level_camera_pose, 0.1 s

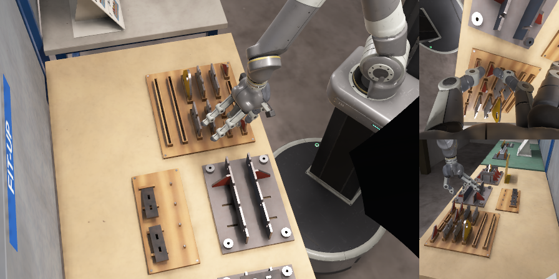R 145 1359 917, -11 99 -6, -87 -13 -48, 16, tips 0 -21 176, 30 124 157, 0 19 178, -30 125 157. Base. Camera 1477, 2 85 53, 100 -3 0
R536840479489599494413487452016t500500500i500500500m500500500r500500500 B500500500

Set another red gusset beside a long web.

R538842485488599497406487470016t500500499i500500501
